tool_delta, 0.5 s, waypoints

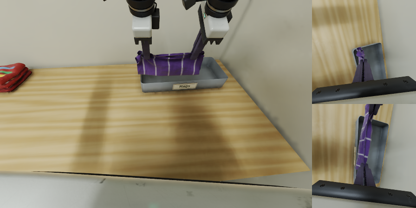R 154 223 419, -1 93 38, -2 -38 93, 4. L -37 221 416, -1 93 38, -2 -38 93, 3. Base. Head 3 53. Camera 435, 0 80 61, 100 0 0

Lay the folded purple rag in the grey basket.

R455616573473503493496 L454604568473503494497 B500500500 E500499
